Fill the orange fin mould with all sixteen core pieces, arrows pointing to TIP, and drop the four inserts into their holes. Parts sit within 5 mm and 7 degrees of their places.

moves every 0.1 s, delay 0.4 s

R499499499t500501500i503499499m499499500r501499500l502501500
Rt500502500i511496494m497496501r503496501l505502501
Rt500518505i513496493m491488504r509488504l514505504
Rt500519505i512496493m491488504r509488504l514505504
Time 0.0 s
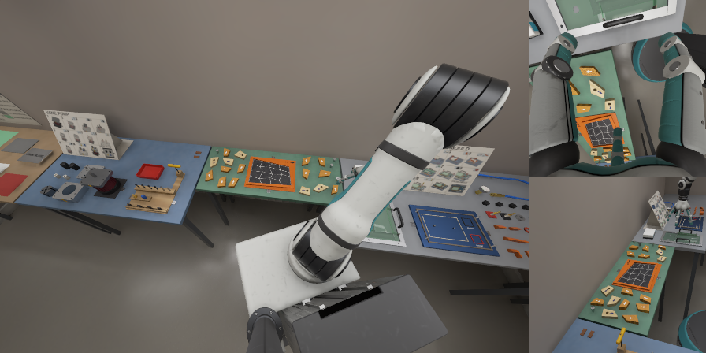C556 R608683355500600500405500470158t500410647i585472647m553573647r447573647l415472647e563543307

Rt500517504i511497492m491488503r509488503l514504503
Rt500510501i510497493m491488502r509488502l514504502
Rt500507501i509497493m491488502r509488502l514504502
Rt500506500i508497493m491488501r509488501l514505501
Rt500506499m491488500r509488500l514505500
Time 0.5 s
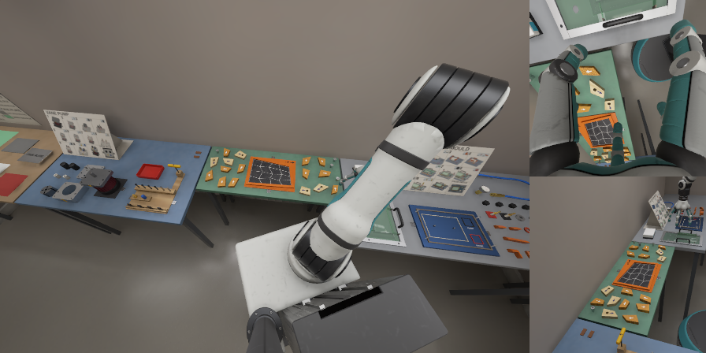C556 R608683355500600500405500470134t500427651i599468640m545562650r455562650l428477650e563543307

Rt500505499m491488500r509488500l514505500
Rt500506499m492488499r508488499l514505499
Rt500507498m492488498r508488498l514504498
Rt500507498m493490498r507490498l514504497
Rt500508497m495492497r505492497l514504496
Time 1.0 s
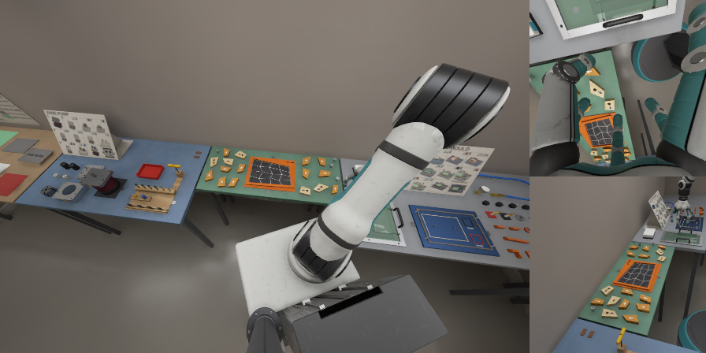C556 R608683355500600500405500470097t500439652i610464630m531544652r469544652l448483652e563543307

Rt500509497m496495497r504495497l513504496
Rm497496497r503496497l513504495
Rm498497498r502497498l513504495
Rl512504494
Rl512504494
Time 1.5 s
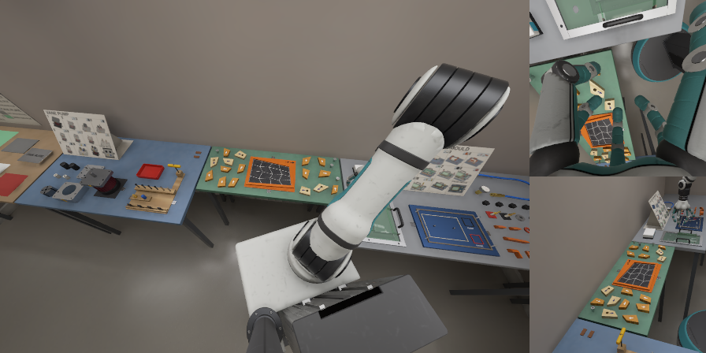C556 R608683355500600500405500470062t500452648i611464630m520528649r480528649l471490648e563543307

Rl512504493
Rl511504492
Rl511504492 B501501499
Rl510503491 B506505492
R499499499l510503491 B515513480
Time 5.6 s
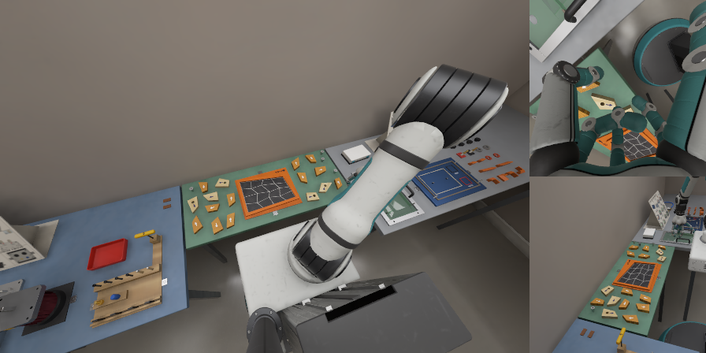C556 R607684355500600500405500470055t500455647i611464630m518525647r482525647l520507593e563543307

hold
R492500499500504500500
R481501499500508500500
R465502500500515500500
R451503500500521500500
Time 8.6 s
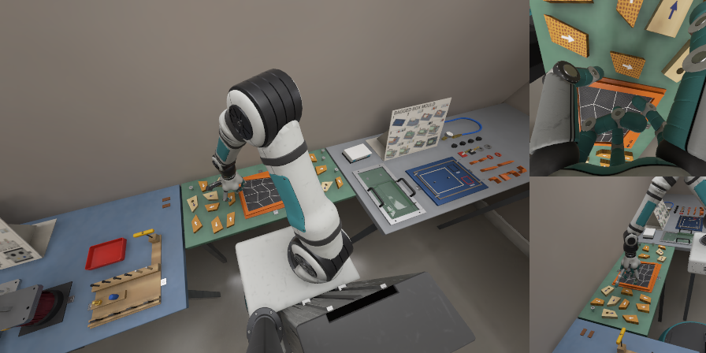C556 R455694354501600500546500589055t500455647i611464630m519525647r481525647l520507593e497546312

R442501500501527501500
R450503499501523501500
R460505499500518501500
R473506500500513501500
R485507500500508501500
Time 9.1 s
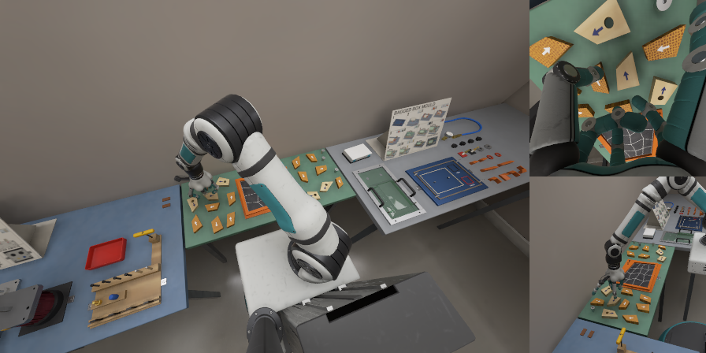C556 R421694355501600500584499554055t500455647i611464630m519525647r481525647l520507593e480557312

R494504499
hold
hold
hold
hold
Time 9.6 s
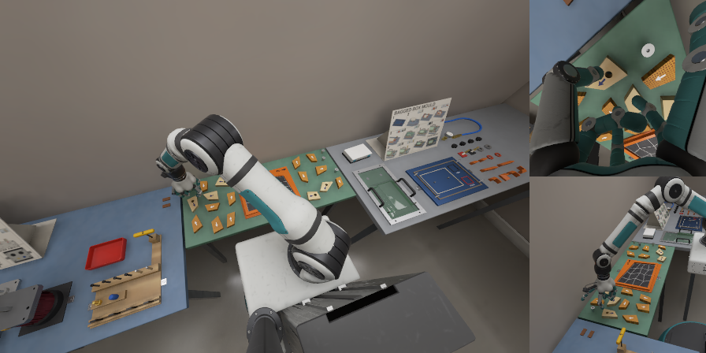C556 R404698355501600500595499530055t500455647i611464630m519525647r481525647l520507593e470569313

hold
R502498500
R503498500
hold
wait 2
R509484502
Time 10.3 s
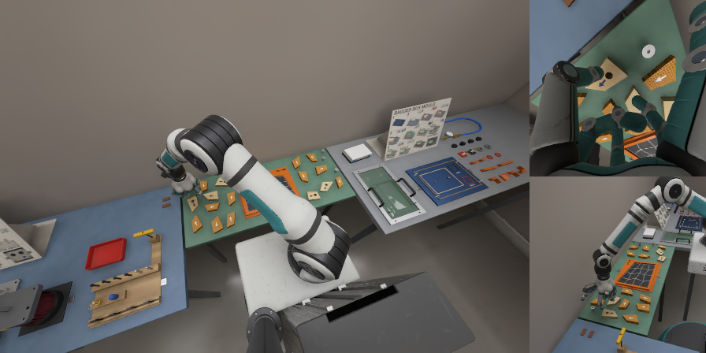C556 R405697355500600500595500531055t500455647i611464630m519525647r481525647l520507593e470568313

R519471505
R535474510
R548486514
R555494517
R559497518
R560499518
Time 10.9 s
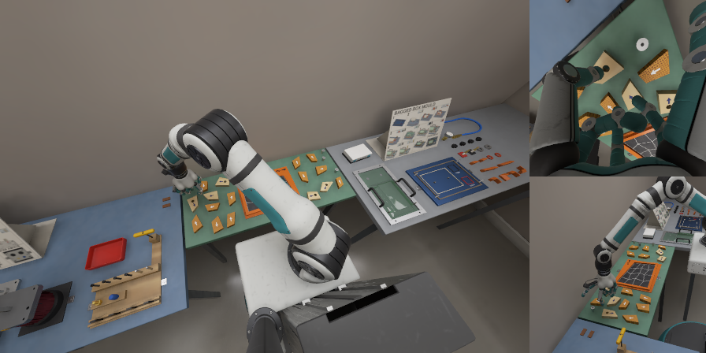C556 R408691356500600500595500531055t500455647i611464630m519525647r482525647l520507593e474563312

R558499517
R551499514
R541499512
R528499508
R517499505
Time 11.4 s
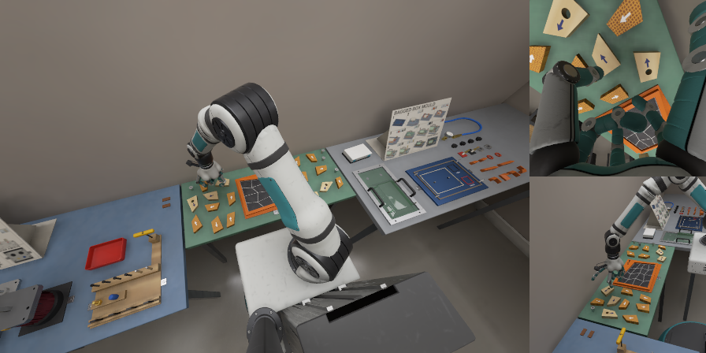C556 R437688365500600500595500531055t500455647i611464630m519525647r482525647l520507593e489553315

R508499501
R503499500
hold
hold
R494500497
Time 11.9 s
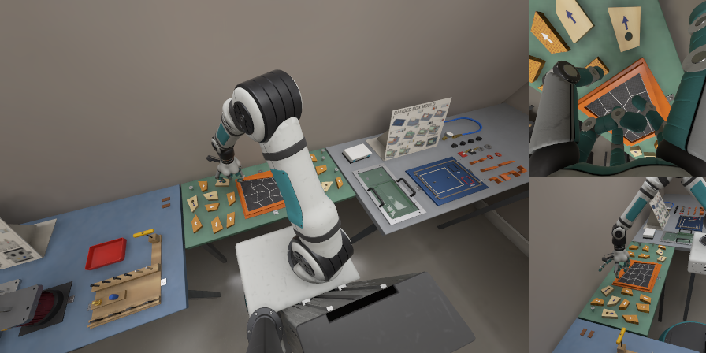C556 R456688371500600500595500531055t500455647i611464630m518525647r482525647l520507593e498549317

R486502495
R474506492
R463509489
R455509487
R452510486
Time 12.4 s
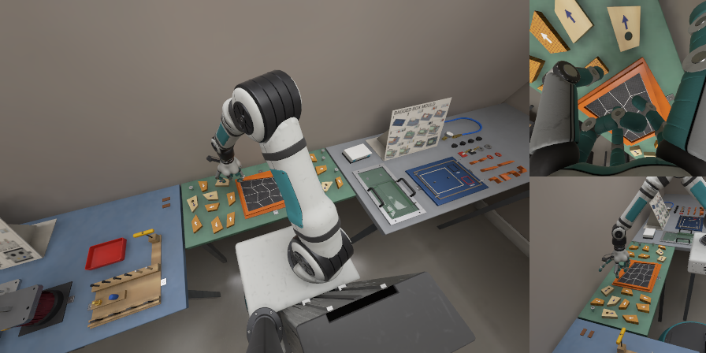C556 R455688371500600500595500531055t500455647i611464630m518525647r482525647l520507593e497549317

R452510485500501501500
R452510485
R452507486
R453505487
R459505488
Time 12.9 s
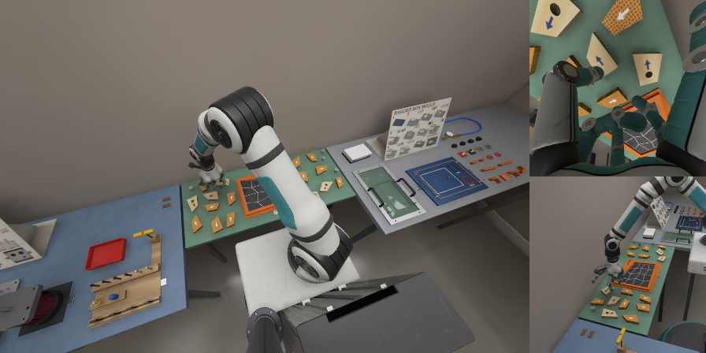C556 R429694364501600500595499530055t500455647i611464630m518525647r482525647l520507593e483558317

R468506490
R479506493
R488506496
R495504498
hold
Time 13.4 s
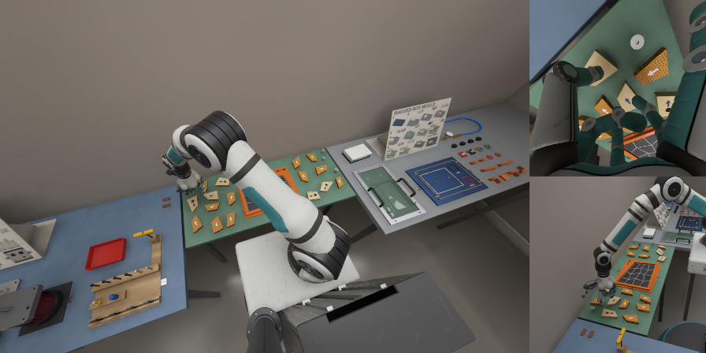C556 R407698358501600500595500530055t500455647i611464630m518525647r482525647l520507593e472568315

hold
hold
R505505492
R507512486501499500500
R507513485
R506510488500499500500
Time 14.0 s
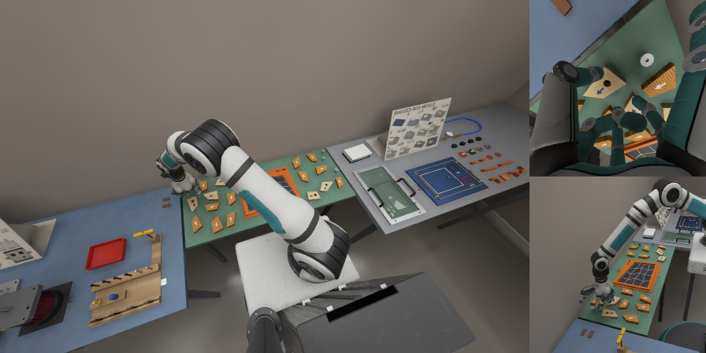C556 R402701356500600500595500530055t500455647i611464630m518525647r482525647l520507593e468572314

R504505493
R503501497
hold
hold
R500506499
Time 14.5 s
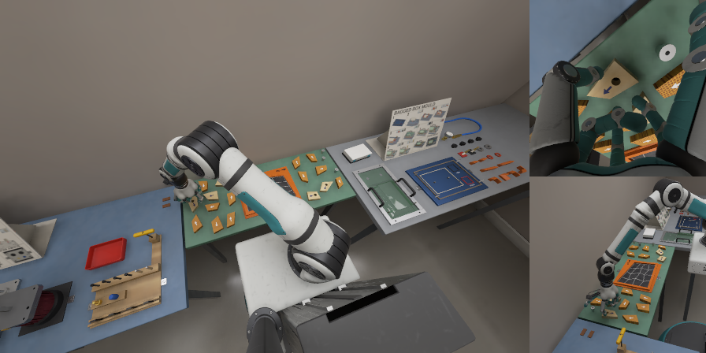C556 R405706351500600500595500531055t500455647i611464630m518525647r482525647l520507593e467572312

R500513499
R500515499
R500511499
R500506499
hold
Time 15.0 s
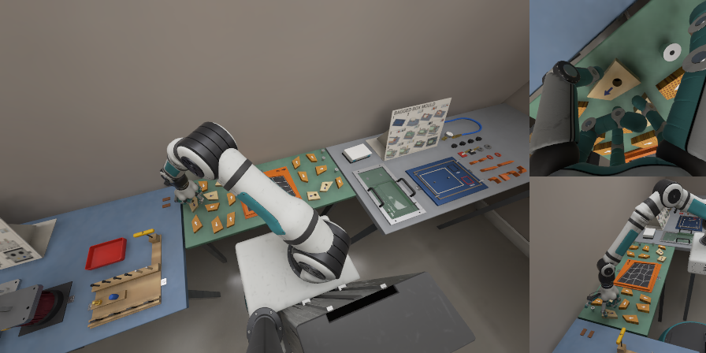C556 R405709350500600500595500531055t500455647i611464630m518525647r482525647l520507593e467573313

hold
hold
Rt500508500m496495500r504495500
hold
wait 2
Rt500503499m498497499r502497499
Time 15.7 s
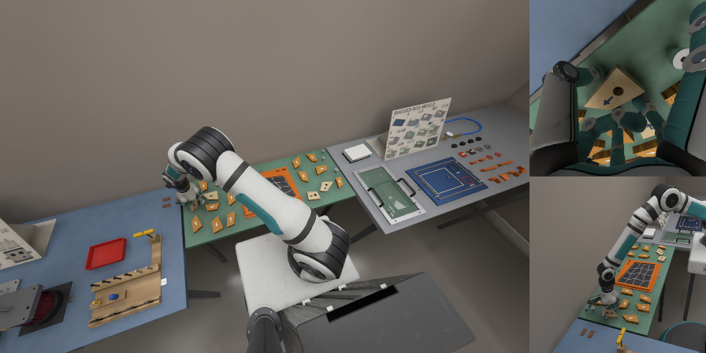C556 R404713350500600500595500531055t500455647i611464630m518525647r482525647l520507593e465577313

Rt500505499m497495499r503496499
Rt500506498m496494498r503495498
Rt500507498m496493497r503495498
Rt500508498
Rm497493496
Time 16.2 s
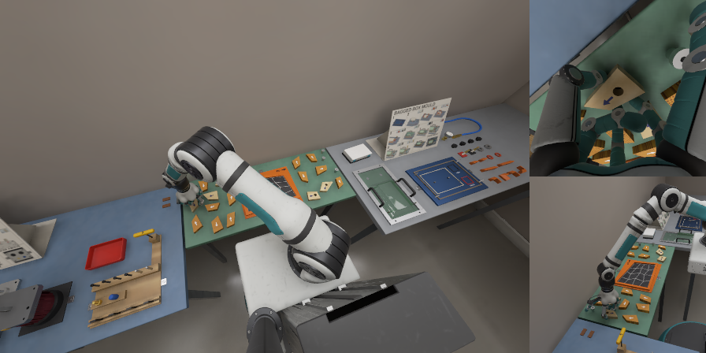C556 R404713350500600500595500531044t500462647i611464630m515521647r485521647l520507593e465577313

hold
hold
R501493499
R503485499
R509476499500496500500
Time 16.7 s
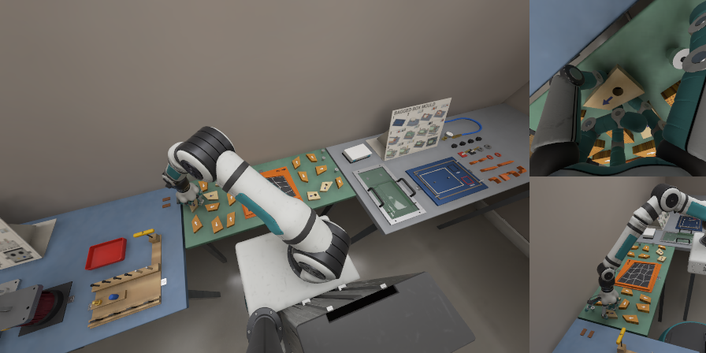C556 R404713350500600500595500531041t500462647i611464630m514520647r486519647l520507593e465577313

R519472499500491500500
R533477499500484500500
R546486498500477500500
R555494498500473500500
R559498497500471500500
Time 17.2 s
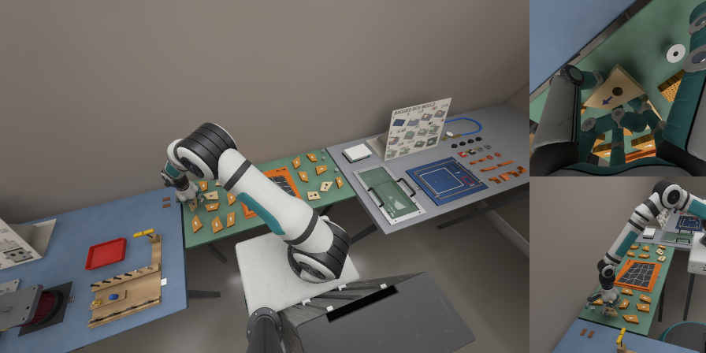C556 R406707350500600500594500533041t500462647i611464630m514520646r486519647l520507593e468572312

R560499497500470499500
R559499497500470499500
R559499498500470499500
R560500498500470499500
R559500497500470500500
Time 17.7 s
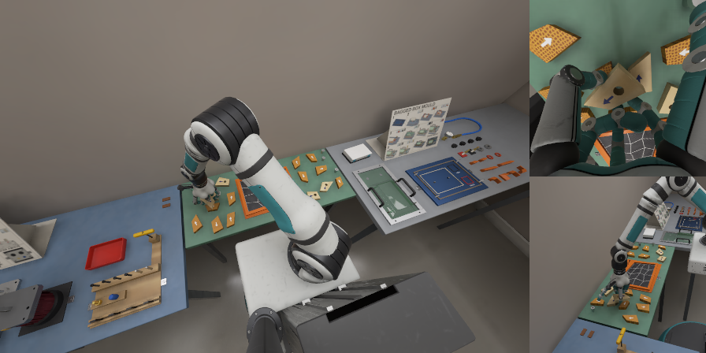C556 R430701349499600500572500570040t500463647i611464630m513519646r487519646l520507593e480557312

R557501497500471500500
R550503498500474499500
R540505498500479499500
R527506499500486499500
R517506499500491499500
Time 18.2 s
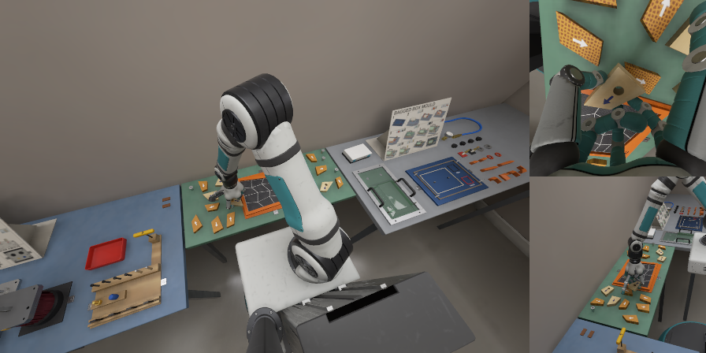C556 R462701348499600500523500597040t500463647i611464630m513519646r487519646l520507593e495548313

R508504499
hold
hold
hold
R502502500
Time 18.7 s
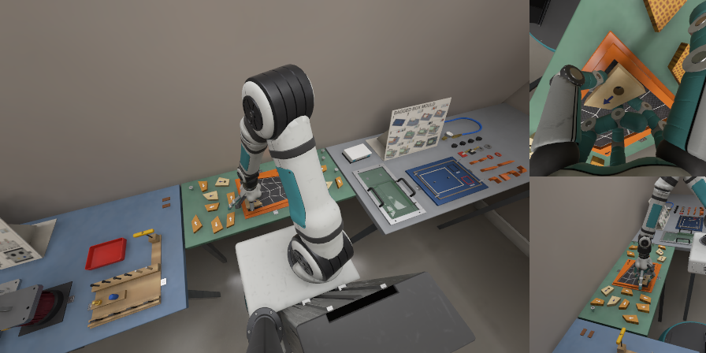C556 R481704347500600500489500599040t500463647i611464630m513519646r487519646l520507593e502547317

R502506501500500499500
R502508500
R501508499
R501506501498500500500
R501505501495500500500
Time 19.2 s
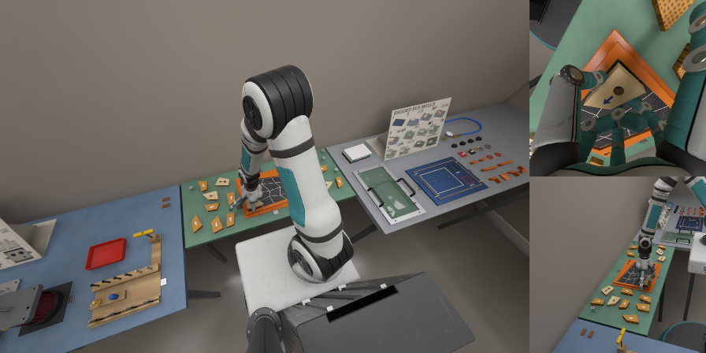C556 R481705348501600500488500599040t500463647i611464630m513519646r487519646l520507593e502547317

R501505502493500500500
R501505501493500500500
R501502500496500500500
hold
R501499499
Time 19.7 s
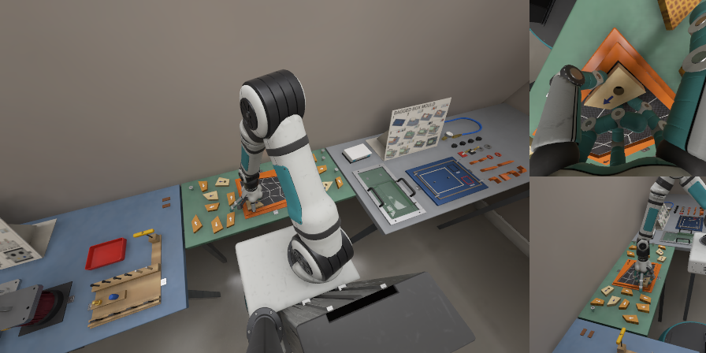C556 R482710348502600493488507599040t500463647i611464630m513519646r487519646l520507593e500552323

hold
hold
hold
Rt500485499m502501501r498501500
Rt500486499m503501502r497502500
Rt500486498m503501502
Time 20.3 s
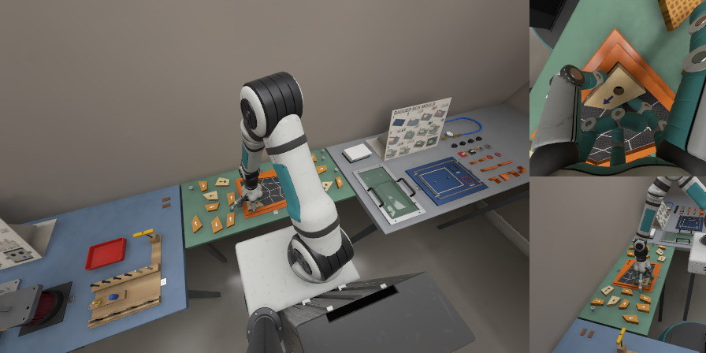C556 R481711348502599490488510599040t500463647i611464630m513519646r487519646l520507593e500553324

Rt500493500m501501501r499501501
Rt500500501m499500499r501500500
Rt500503501r501499500
Rt500504500
Rm499500500
hold
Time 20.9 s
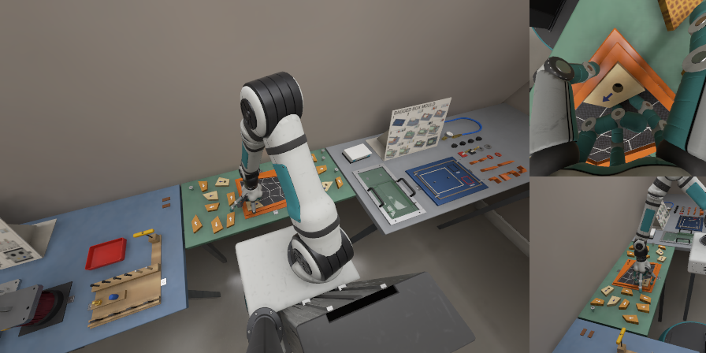C556 R481711348502599490488510599054t500447646i611464630m516520648r484521647l520507593e500553324

Rt500501500
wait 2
R501491500
R500482499500501500500
R495480495500505499500
R488484490501511499500
R476489483502520499500
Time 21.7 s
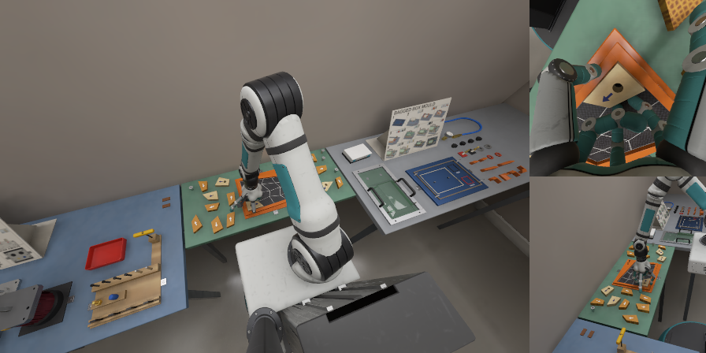C556 R481711348502599490488510599050t500451646i611464630m514520647r485520647l520507593e500553324

R466494476503529498500
R461497473503533498500
R460498473503534499500
R461500473503533500500
R462501473503533500500
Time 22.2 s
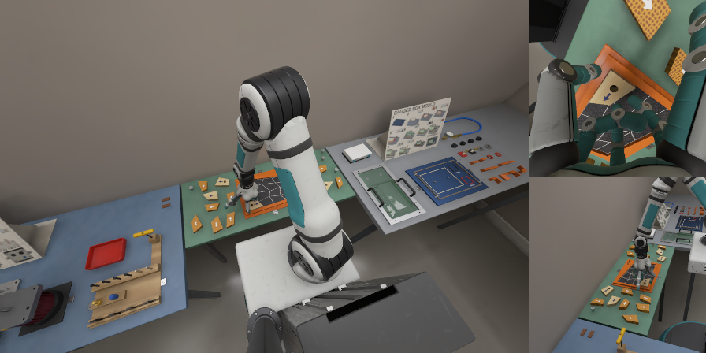C556 R473702343502600492511508599050t500451646i611464630m514520647r485520647l520507593e497547314

R464502475503532500500
R468504477503529501500
R475506482502523501500
R484507488501515501500
R492506493500508501500
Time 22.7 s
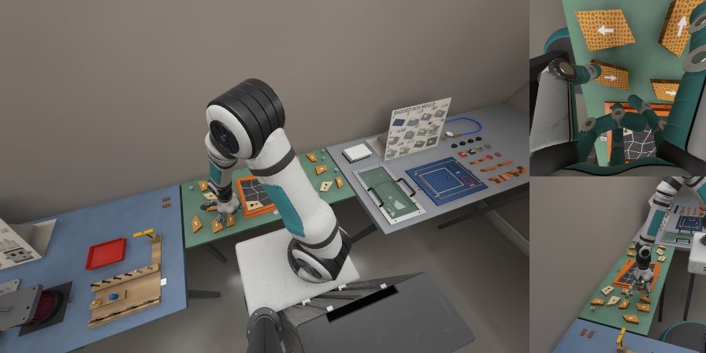C556 R453702330501600497563502578050t500451646i611464630m514520647r485520647l520507593e488548306

R497502498
R500500499500501500500
hold
hold
hold
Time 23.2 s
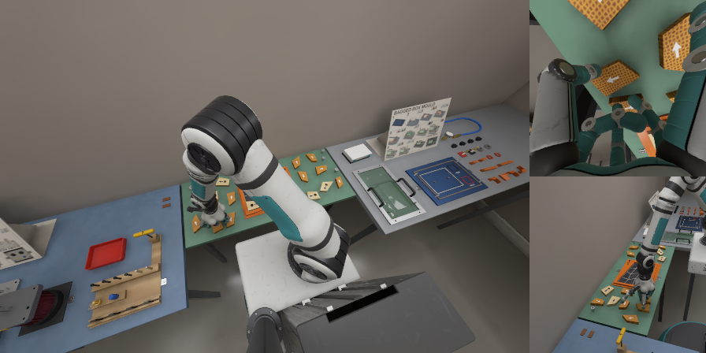C556 R441706322500600500587500550050t500451646i611464630m514520647r485520647l520507593e480551301

R502507500
R501514500
R500515499
R499512498
R499507498
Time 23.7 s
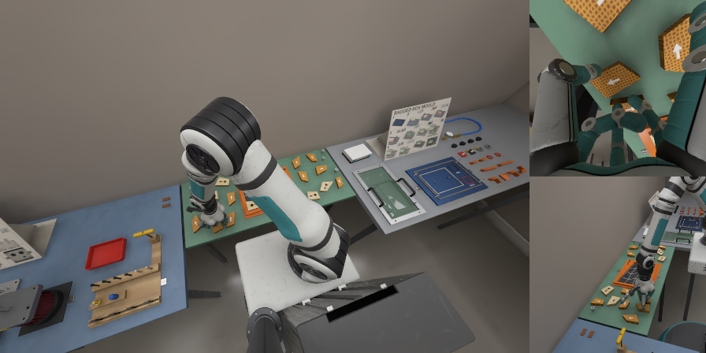C556 R441706322500600500587500550050t500451646i611464630m514520647r485520647l520507593e480552301

hold
hold
hold
Rt500512500
hold
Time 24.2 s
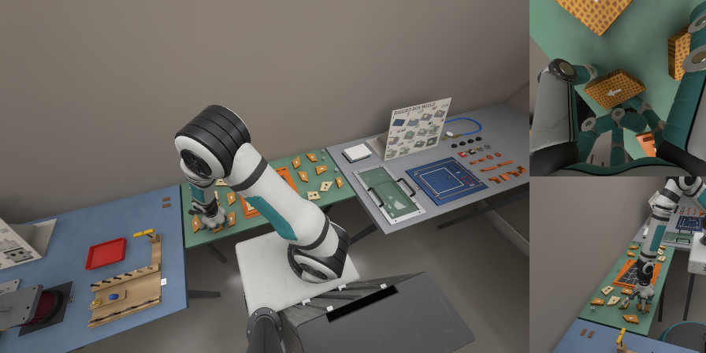C556 R440713321500600500587500550050t500451646i611464630m514520647r485520647l520507593e475556303

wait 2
Rt500504500r501500500
Rt500506500m501499499r501499500
Rt500507500m501498499
Rt500507499m501497498r501497499
Rt500506497m500495498r501496498
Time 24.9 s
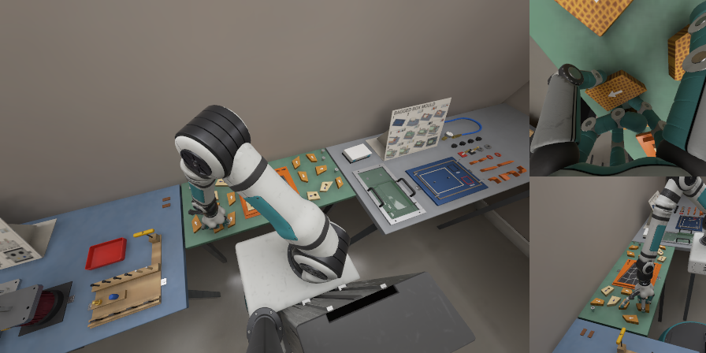C556 R440713321500600500587500550043t500462647i611464630m514520647r485520647l520507593e475556303

Rt500504496m499494498r501494497
hold
hold
R501493500
R502485500
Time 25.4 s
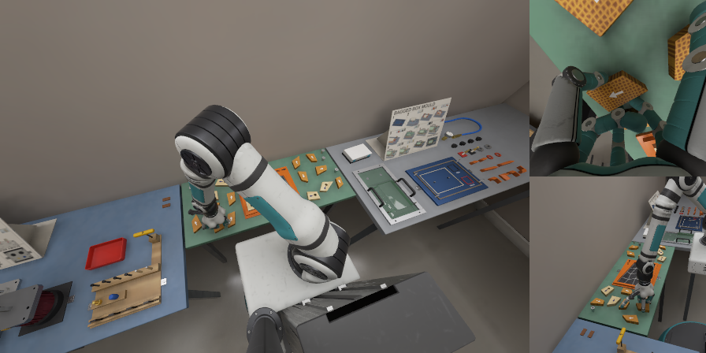C556 R440713321500600500587500550042t500464647i611464630m515521646r486521647l520507593e475556303

R508476503500495500500
R517472508500488500500
R530478516500478500500
R541487522500470500500
R546494525500466500500
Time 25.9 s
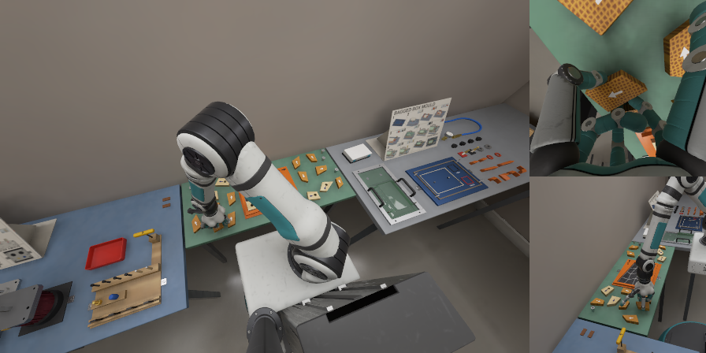C556 R442707322500600500585500552041t500463646i611464630m515519646r486520646l520507593e480552301

R547498525500465500500
R547500525501465500500
R547499526501465499500
R547499525501464499500
R546500524500465499500
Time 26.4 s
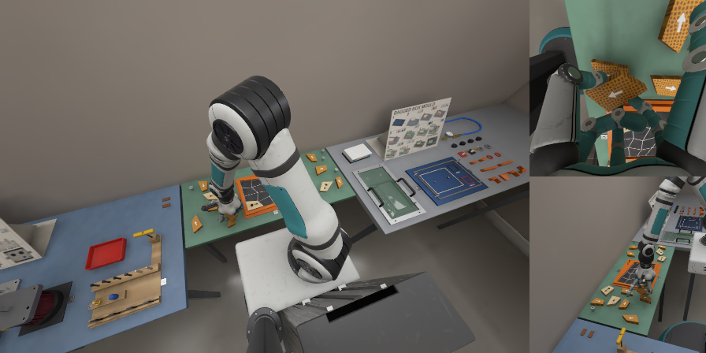C556 R460701332499600500552500586041t500463646i611464630m515519646r486520646l520507593e491546305

R545502524500466499500
R541503522501469499500
R534505518501474500500
R524506512500482500500
R515506508500489499500
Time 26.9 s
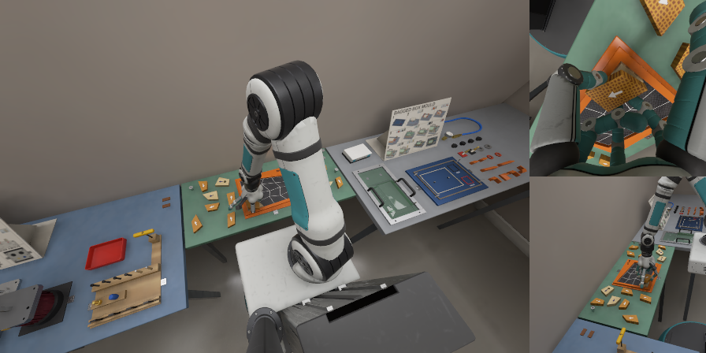C556 R484701346500600500489500599041t500463646i611464630m515519646r486520646l520507593e504544313

R506503504501495499500
R502501500
hold
hold
R501503500
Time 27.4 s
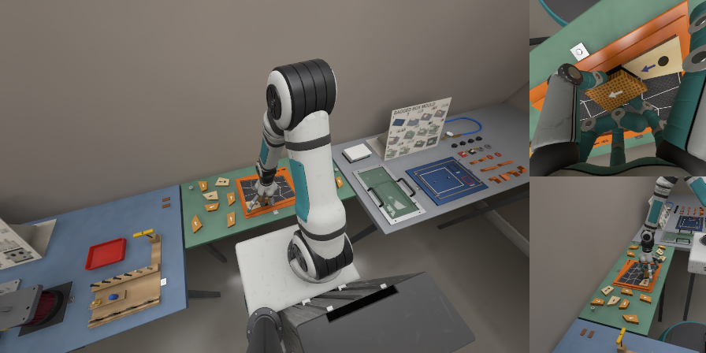C556 R498704353500600500454500589041t500463646i611464630m515519646r486520646l520507593e512546321

R501506500500500501500
R501508500
R501508500
R500507499497500499500
R499505500495500497500
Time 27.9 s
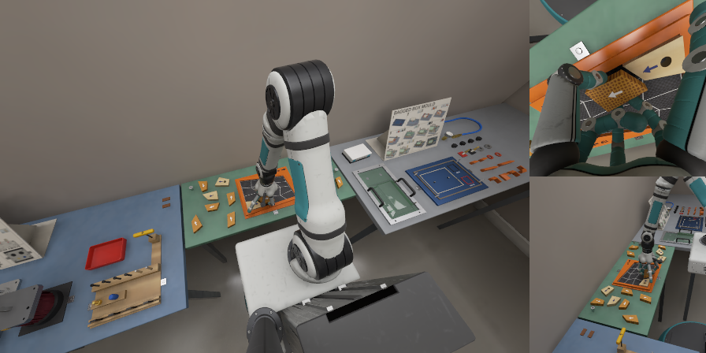C556 R498706353500600500454500589041t500463646i611464630m515519646r486520646l520507593e511547322

R499505501494500496500
R500504501493500497500
R501502501496500498500
hold
R501499499500500500500
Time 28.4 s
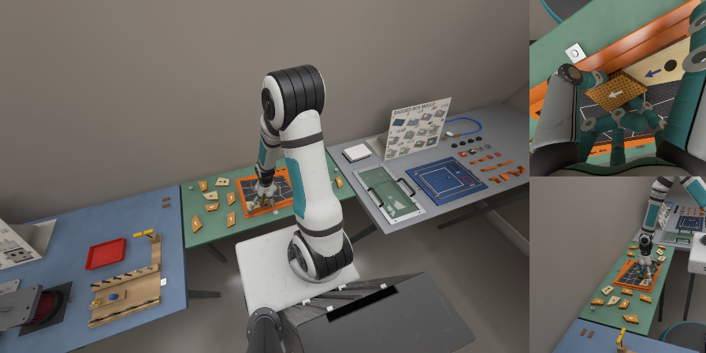C556 R497710354503600494454507589041t500463646i611464630m515519646r486520646l520507593e509551327

hold
Rt500488500m499501501r499500501
Rt500485500r499500502
Rt500485499m498502501r498501502
Rt500493500m500501500r500500501
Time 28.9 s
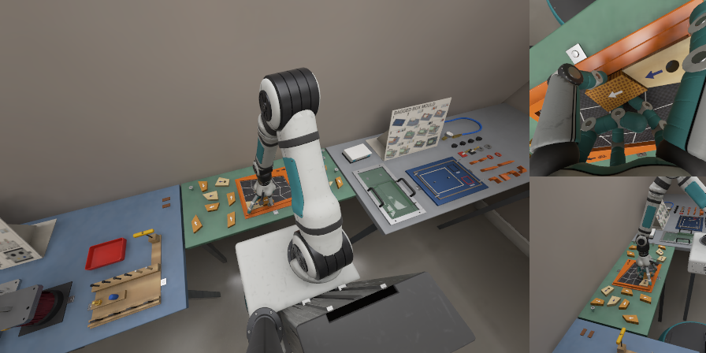C556 R497711354505599490455511588041t500463646i611464630m515519646r486520646l520507593e508553328

Rt500501501m500499500r501500499
Rt500504501
hold
hold
hold
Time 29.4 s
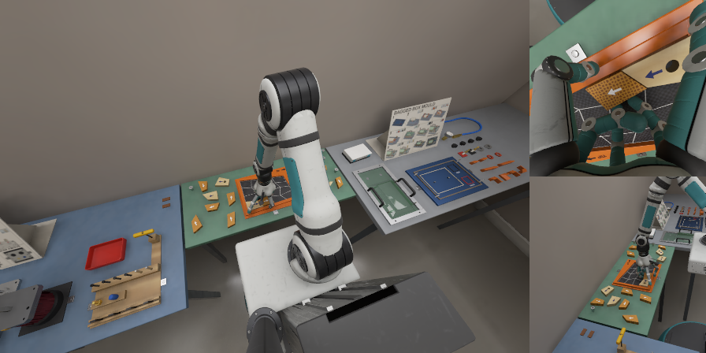C556 R497711354505599490455511588052t500447646i611464630m514520647r485520648l520507593e508553328

hold
R501491499
R500482499500499500500
R494480496500496501500
R485484492500492501500
R470489487500485502500
R457493482500479503500
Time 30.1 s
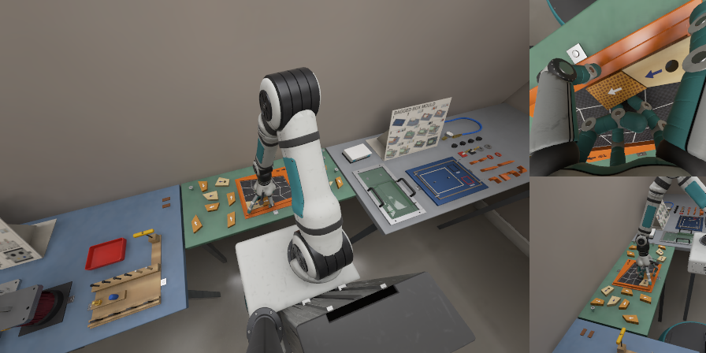C556 R498709354505599490455511588049t500451646i611464630m514520647r486520647l520507593e509552327

R449497479501475503500
R446498477501473503500
R445499476501472503500
R445499476500472504500
R445500477500472504500
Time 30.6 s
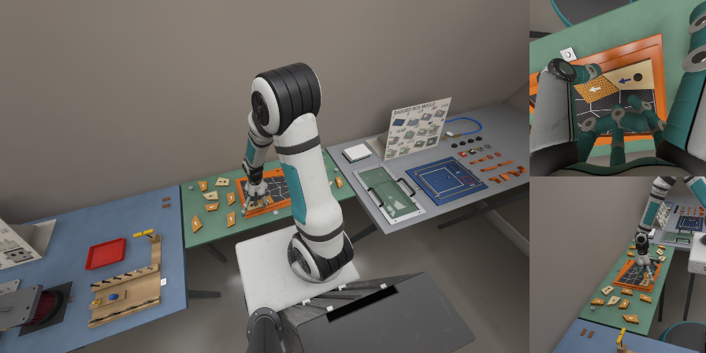C556 R485702349504600491436509576049t500451646i611464630m514520647r486520647l520507593e504547318

R445499477501472503500
R445499476501472503500
R444499476501473503500
R445500477501473502500
R447502478501473502500
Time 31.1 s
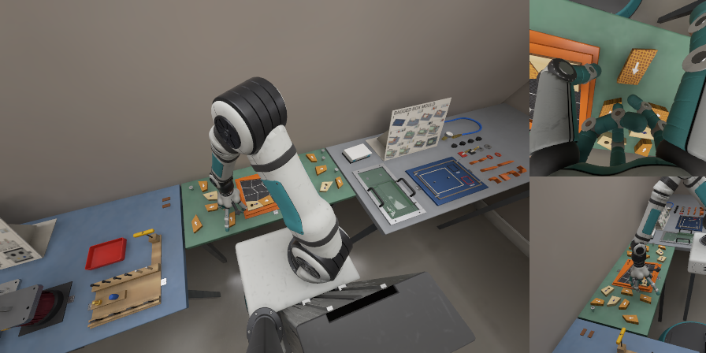C556 R454702336503600495406504534049t500451646i611464630m514520647r486520647l520507593e489549309

R455504480501477502500
R464505484501482502500
R476506489501487501500
R486506493500492501500
R494504497500497501500
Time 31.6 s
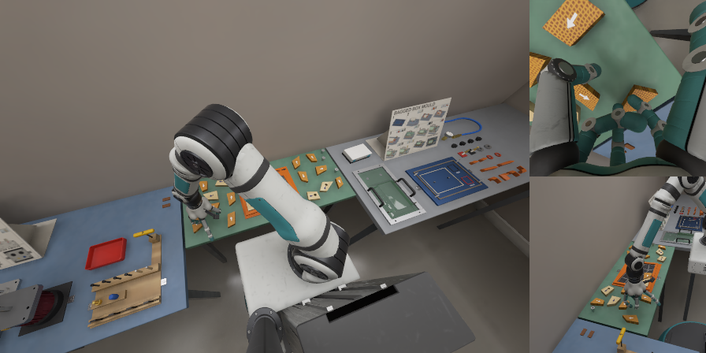C556 R424702324502600499402501482049t500451646i611464630m514520647r486520647l520507593e475556300

hold
hold
hold
R501506500
R500514500
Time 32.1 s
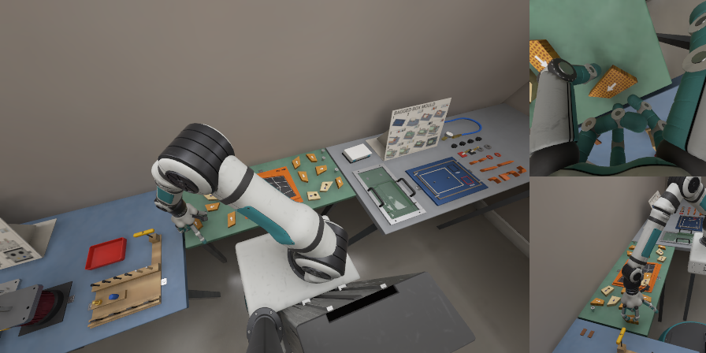C556 R411706319500600500408500461049t500451646i611464630m514520647r486520647l520507593e468561297

R501516500
R503512500
R503506500
hold
hold
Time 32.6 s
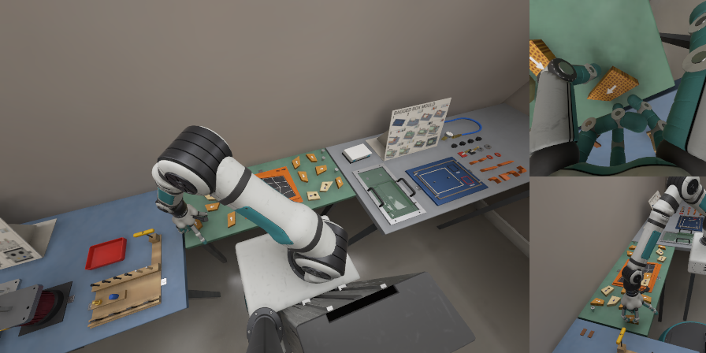C556 R411710319500600500408500461049t500451646i611464630m514520647r486520647l520507593e466565298

hold
Rt500513501
hold
Rt500514500
hold
hold
